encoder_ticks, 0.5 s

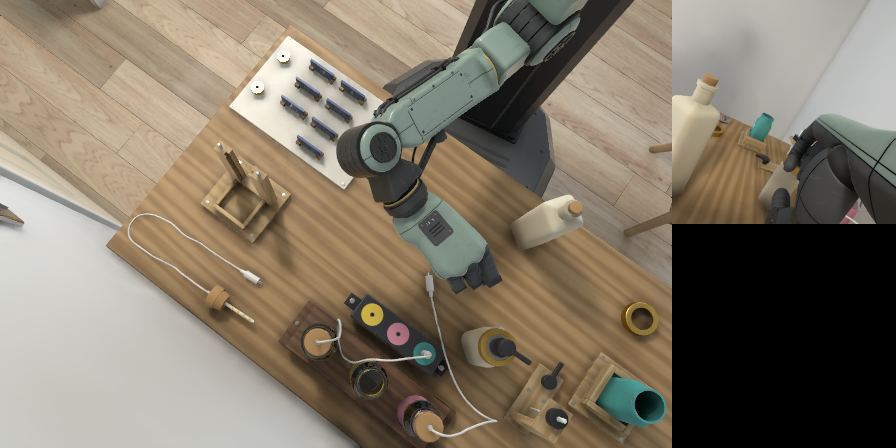R joints 22 0 105 64 -100 -70, 477 64 147, 6 44 -90, 40 81 42, 14, tips 22 32 129, 23 78 131, 8 52 89, -13 49 79. Torso joints 736. Camera 669 -71 1032, -17 -9 -98, -46 89 0
2301,2053,3241,2777,912,1255,14,22,32,129,23,78,131,8,52,89,-13,49,79,736

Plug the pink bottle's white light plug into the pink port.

2306,2010,3286,2702,819,1015,12,22,34,129,23,79,130,8,52,90,-13,49,80,736
